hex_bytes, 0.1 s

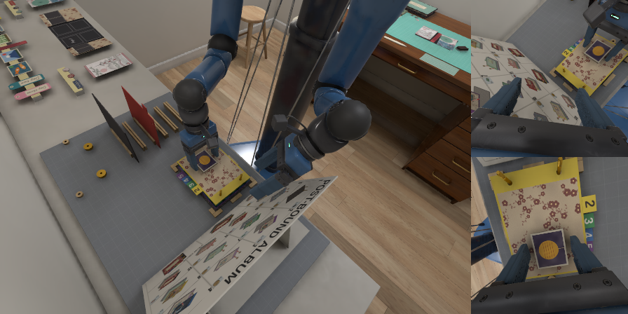R -46 601 402, 14 98 -16, -73 0 -68, 70. L 95 472 270, -63 77 -14, 19 32 93, 94. Base. Camera 670, 7 82 57, 100 -8 0

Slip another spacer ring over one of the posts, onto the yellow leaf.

7DE7FA7A980686E80241180080080080080080000B800800800
